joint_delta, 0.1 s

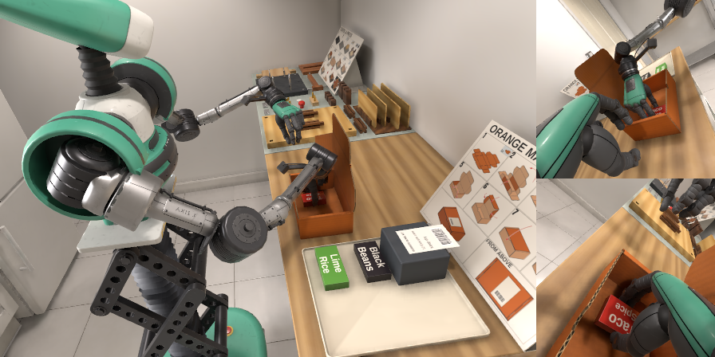R joints 52 8 -61 71 69 -65 -42, 464 112 905, 0 0 -100, 2 100 0, 40, tips 14 16 124, 23 71 126, 7 71 126, -10 43 56, -22 42 51. L joints 7 44 10 101 100 -81 -62, 433 276 1025, 15 -38 -91, -33 85 -41, 36, tips 15 -21 124, 24 -73 125, 6 -73 125, -10 -40 66, -21 -39 59. Torso joints 349. Base. Camera 321 -757 1549, 1 84 -54, 99 -9 -12

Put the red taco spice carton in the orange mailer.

R499503501504500499501485t501510499i500495499m499496499r500500500l500500500 L500500500500500500500501t500500500i500500500m500500500r500500500l500500500 B500500500
